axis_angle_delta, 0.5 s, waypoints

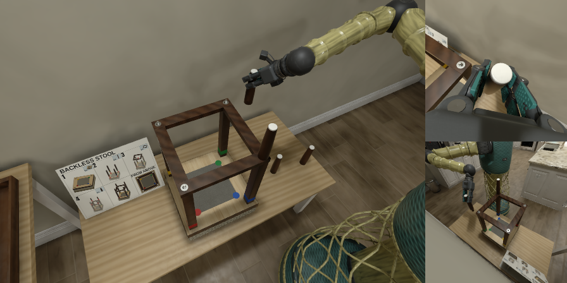R 588 -561 583, 55 -44 -71, -65 -76 -4, 32. Base. Camera 688 198 1181, 4 -59 -80, -100 -8 1

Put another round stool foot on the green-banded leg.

position: 7.9 3.7 6.0; rotation: -0.09 0.04 1.00 9.7; gripper: 0.0
base: 0.0 0.0 0.0
